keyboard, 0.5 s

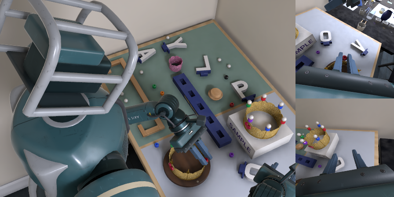R 392 1005 482, 51 59 62, 77 1 -64, 47. L 171 1035 543, 58 65 -49, -65 1 -76, 15. Base. Camera 1145, -1 80 60, 100 1 0

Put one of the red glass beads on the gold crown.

L> f12 x15
